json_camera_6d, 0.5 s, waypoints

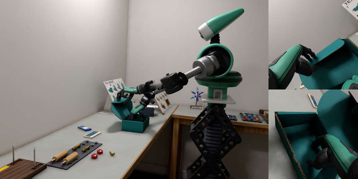R 18 238 1747, 4 98 20, -95 9 -30, 42, tips 15 18 124, 24 75 125, 6 75 125, -10 40 66, -21 39 60. L -80 78 1692, -53 82 22, 81 57 -15, 20, tips 14 -34 124, 24 -68 126, -1 -71 127, -10 -41 57, -22 -40 52. Base. Camera 1292, 5 -99 -14
{"right": {"position": [0.018, 0.238, 1.747], "rotation": [0.308, 0.177, -0.935, -0.951, 0.094, -0.295], "gripper": 0.042, "thumb": [0.015, 0.018, 0.124], "index": [0.024, 0.075, 0.125], "middle": [0.006, 0.075, 0.125], "ring": [-0.010, 0.040, 0.066], "little": [-0.021, 0.039, 0.060]}, "left": {"position": [-0.080, 0.078, 1.692], "rotation": [0.245, -0.100, 0.964, 0.810, 0.569, -0.146], "gripper": 0.020, "thumb": [0.014, -0.034, 0.124], "index": [0.024, -0.068, 0.126], "middle": [-0.001, -0.071, 0.127], "ring": [-0.010, -0.041, 0.057], "little": [-0.022, -0.040, 0.052]}, "base": [0.000, 0.000, 0.000]}

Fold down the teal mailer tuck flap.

{"right": {"position": [0.021, 0.258, 1.752], "rotation": [0.307, 0.192, -0.932, -0.948, 0.142, -0.283], "gripper": 0.053, "thumb": [0.015, 0.018, 0.124], "index": [0.027, 0.097, 0.125], "middle": [0.006, 0.075, 0.125], "ring": [-0.010, 0.040, 0.066], "little": [-0.021, 0.039, 0.060]}, "left": {"position": [-0.082, 0.112, 1.693], "rotation": [0.234, -0.104, 0.967, 0.900, 0.400, -0.175], "gripper": 0.031, "thumb": [0.015, -0.023, 0.124], "index": [0.024, -0.070, 0.125], "middle": [0.007, -0.070, 0.124], "ring": [-0.010, -0.041, 0.063], "little": [-0.021, -0.039, 0.059]}, "base": [0.000, 0.000, 0.000]}
